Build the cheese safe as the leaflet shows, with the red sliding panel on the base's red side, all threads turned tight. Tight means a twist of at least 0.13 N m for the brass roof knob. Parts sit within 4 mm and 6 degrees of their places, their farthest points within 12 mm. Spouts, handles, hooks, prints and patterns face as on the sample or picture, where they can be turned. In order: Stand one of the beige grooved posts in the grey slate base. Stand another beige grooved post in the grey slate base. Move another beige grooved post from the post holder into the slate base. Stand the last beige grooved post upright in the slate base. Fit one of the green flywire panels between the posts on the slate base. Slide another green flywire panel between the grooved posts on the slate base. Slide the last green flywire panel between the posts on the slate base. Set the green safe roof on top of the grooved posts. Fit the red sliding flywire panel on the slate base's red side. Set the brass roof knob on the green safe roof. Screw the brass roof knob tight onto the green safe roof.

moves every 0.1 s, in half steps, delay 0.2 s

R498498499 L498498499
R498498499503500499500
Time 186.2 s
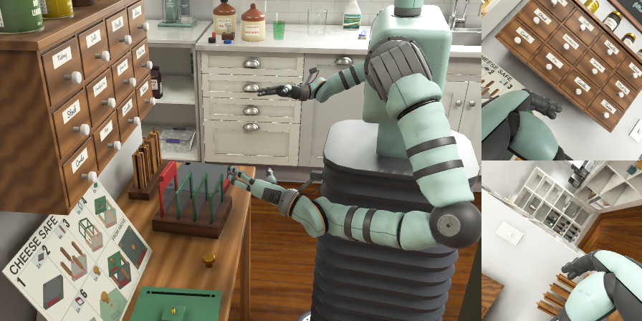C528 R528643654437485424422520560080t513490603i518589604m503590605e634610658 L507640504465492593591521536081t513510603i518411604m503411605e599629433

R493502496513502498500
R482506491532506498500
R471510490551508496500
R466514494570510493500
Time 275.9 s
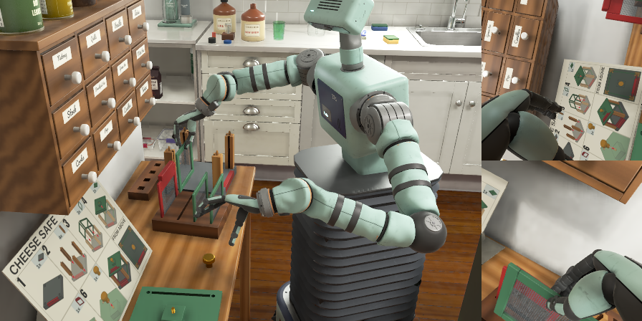C528 R459652581491594466402498519001t512533604i517546606m503547605e489633663 L487663479437571468576550459081t513510603i518411604m503410605e603658469

R490458599502500501500
R479460597502500501500
R470462594501502503500e533490569
R462468587e532498556
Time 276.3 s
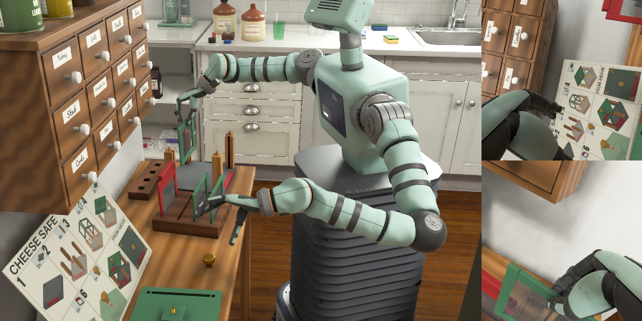C528 R458644600490594467402496520001t512533604i517546606m503547605e494627682 L487663479437571468576550459081t513510603i518411604m503410605e603658469

R461476577502502501500e528500547
R469486560
R479496543501500503500
R490502524
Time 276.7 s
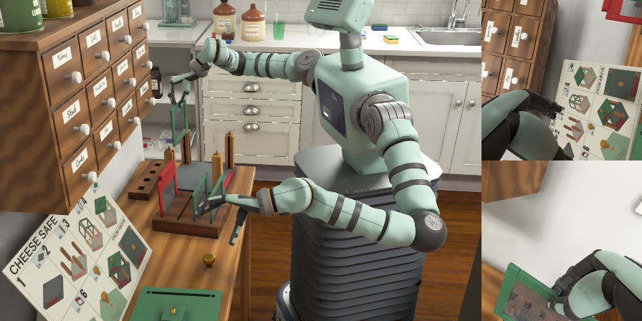C528 R449638619489594468402496521001t512533604i517546606m503547605e501627693 L487663479437571468576550459081t513510603i518411604m503410605e602658469

R499506509
R501504503
hold
hold
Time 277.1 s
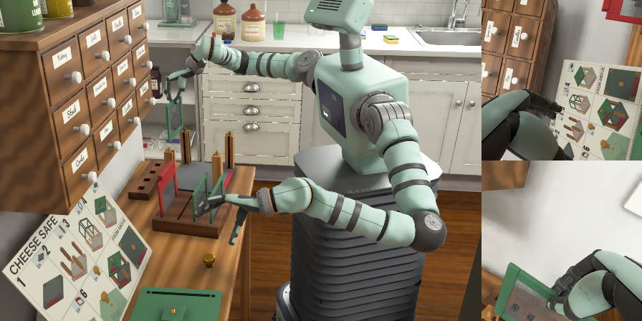C528 R447639622488594468402495521001t512533604i517546606m503547605e503628695 L487663479437571468576550459081t513510603i518411604m503410605e602658469

hold
hold
R505500499502502501500
R507502497504502500500
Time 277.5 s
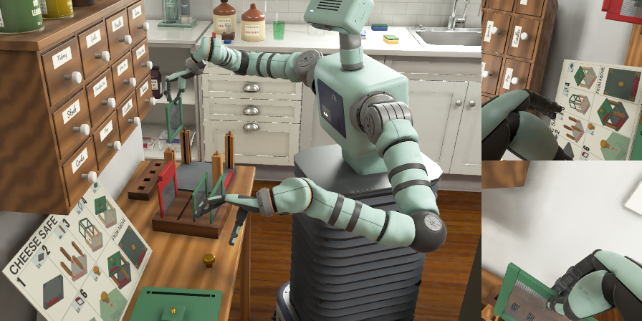C528 R447639622488594468402495521001t512533604i517546606m503547605e503628695 L487663479437571468576550459081t513510603i518411604m503410605e602658469

R505508499
R505514499
R503512499
R502508501
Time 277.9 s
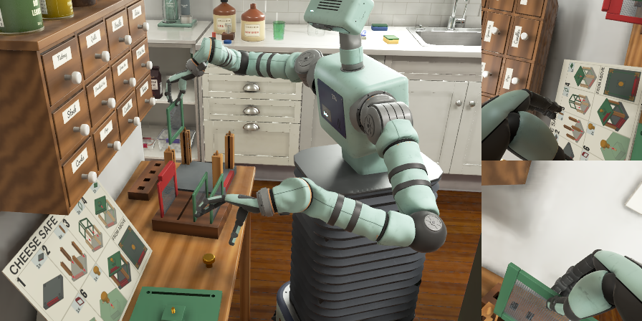C528 R448641621487595470403494522001t512533604i517546606m503547605e503629695 L487663479437571468576550459081t513510603i518411604m503410605e602658469

hold
hold
hold
R502500501t503516493m500493496
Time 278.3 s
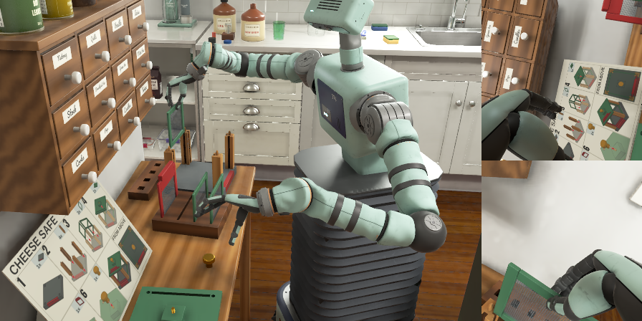C528 R448643621488595470403494522001t512533604i517546606m503547605e503629695 L487663479437571468576550459081t513510603i518411604m503410605e602658469

R502504501
R502512501
R503520502502500501500
R502532504t502517493m501495498
R502542504
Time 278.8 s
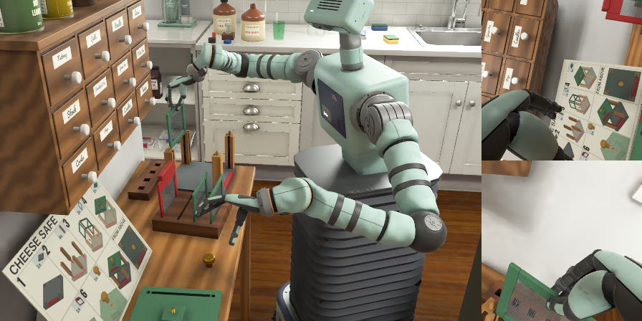C528 R448646621488595470403494521001t513533604i517546606m503546604e503631695 L487663479437571468576550459081t513510603i518411604m503410605e602658469

R502552504
R502560504t499516494
R501564505
R500566507t496516494
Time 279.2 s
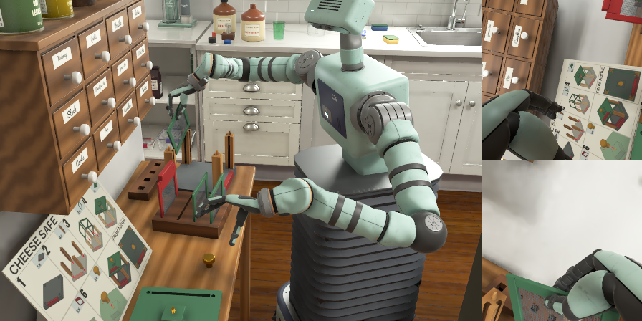C528 R448655621487595470403493521000t517533604i517546606m504546605e505637696 L487663478437571468576550459081t513510603i518411604m503410605e603658469

R502562504
R502560504
R501546505
R502530504t496517493
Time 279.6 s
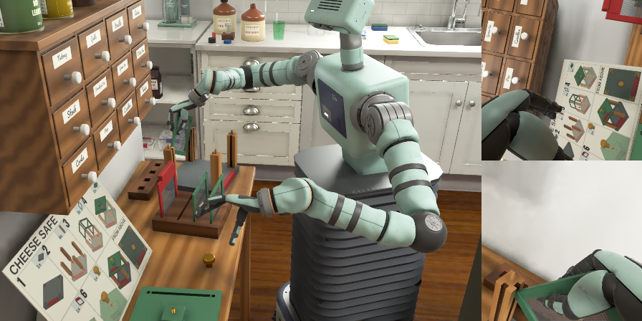C528 R448671621487595471403494521000t516533605i517546606m504545604e508645696 L487663479437571468576550459081t513510603i518411604m503410605e602658469

R502518504
R502510504
hold
hold
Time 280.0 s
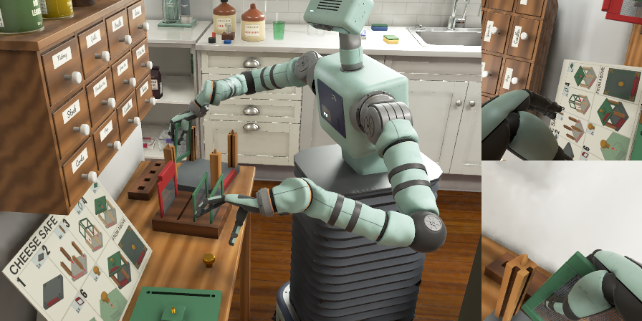C528 R448676621487595471403494521000t514533605i517546606m504545604e510648696 L487663479437571468576550459081t513510603i518411604m503410605e602658469

hold
R502494501500504500500
R502492501500510500500
R504488500500514500500t496517493m500496498
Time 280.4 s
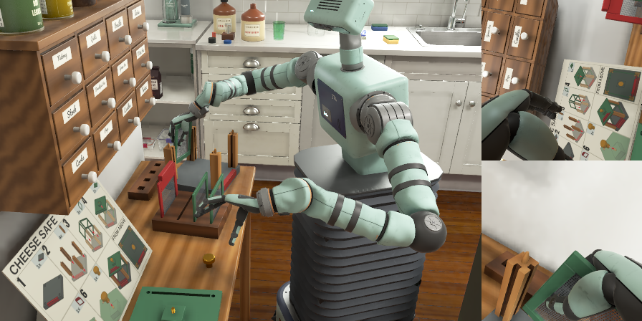C528 R448676621487595471403494523000t514533605i517546606m504545604e509648696 L487663479437571468576550459081t513510603i518411604m503410605e602658469

R504482500499514497500
R503472502499510497500
R503462507
R503458507
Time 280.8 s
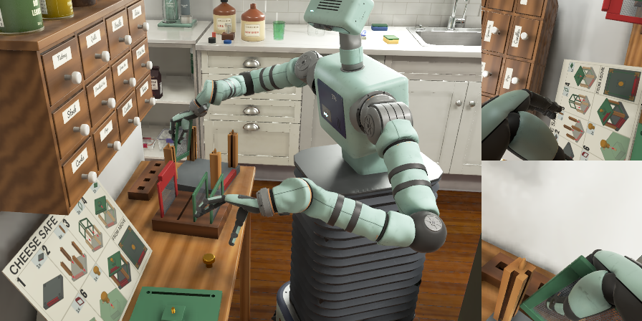C528 R448672621486595472405495532001t513533605i517546606m503546605e507647694 L487663479437571468576550459081t513510603i518411604m503410605e602658469

R505454508
R505454508
R503456507
R502466504
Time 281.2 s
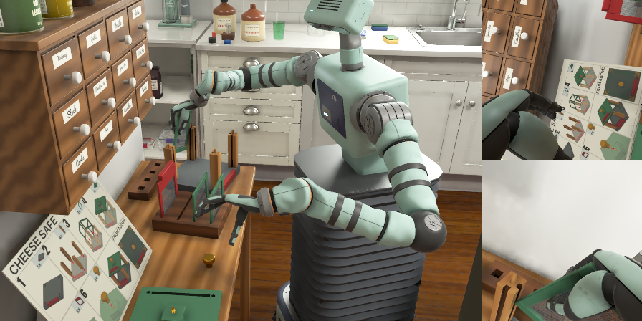C528 R449663623485595472405495532001t512533605i517546605m503547605e506642694 L487663479437571468576550459081t513510603i518411604m503410605e602658469

R501474503503500499500
R502482501514500497500
R502486501526500492500
R501488498531500491500
